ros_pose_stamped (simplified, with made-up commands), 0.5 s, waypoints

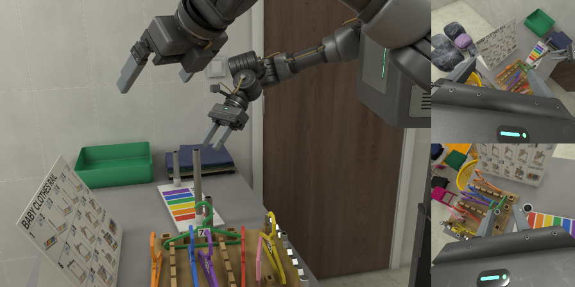R 559 -10 1126, 49 53 -69, 73 -68 0, 40. L 590 450 1380, 59 -49 -64, -64 -77 0, 110. Base. Camera 442 1081 1472, 9 -95 -30, -100 -9 -3
right_pose: {position: {x: 0.5589, y: -0.0098, z: 1.1261}, orientation: {x: -0.845, y: -0.366, z: -0.358, w: 0.156}}
right_gripper: {position: 0.0404}
left_pose: {position: {x: 0.5905, y: 0.4497, z: 1.3798}, orientation: {x: 0.852, y: -0.310, z: 0.397, w: 0.146}}
left_gripper: {position: 0.1100}
base: {forward: 0.0000, left: 0.0000, turn_left: 0.000}

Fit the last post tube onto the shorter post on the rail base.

right_pose: {position: {x: 0.5516, y: 0.0286, z: 1.0377}, orientation: {x: -0.794, y: -0.465, z: -0.337, w: 0.200}}
left_pose: {position: {x: 0.5909, y: 0.4507, z: 1.3792}, orientation: {x: 0.852, y: -0.309, z: 0.397, w: 0.146}}
